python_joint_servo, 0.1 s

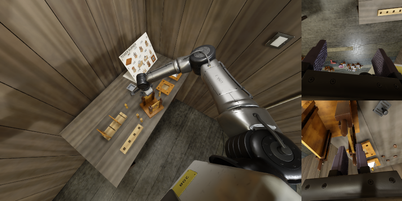R joints 82 41 -114 92 74 -72 -30, 530 -285 993, 1 -22 -98, 100 -5 2, 19. L joints 160 68 -127 114 124 -108 44, 352 380 1467, 0 0 -100, 0 -100 0, 94. Torso joints 516. Base. Head -40 63. Camera 208 -41 1645, 35 -29 -89, -65 -76 0
right.servo_j([1.437, 0.715, -1.990, 1.604, 1.296, -1.248, -0.516])
right.gripper.move(0.019)
left.servo_j([2.795, 1.183, -2.209, 1.992, 2.160, -1.883, 0.761])
left.gripper.move(0.094)
torso.move(0.516)
base.move(0.000, 0.000, 0.000)
head.move(-0.701, 1.098)

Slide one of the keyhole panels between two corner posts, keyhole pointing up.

right.servo_j([1.465, 0.703, -1.966, 1.633, 1.322, -1.299, -0.470])
right.gripper.move(0.023)
left.servo_j([2.796, 1.183, -2.209, 1.992, 2.160, -1.884, 0.760])
head.move(-0.700, 1.098)
